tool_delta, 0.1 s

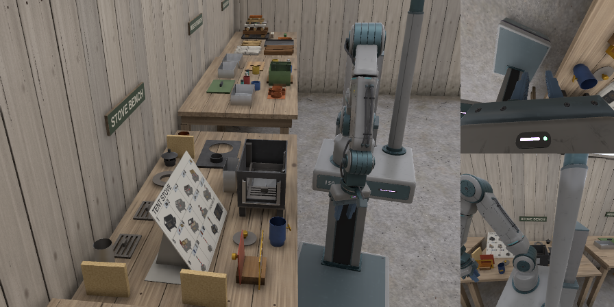R 343 782 1173, -5 97 25, -98 0 -18, 30. Base. Camera 1625, -1 43 90, 100 2 0

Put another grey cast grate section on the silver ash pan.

R500501500500500500500 B547498442
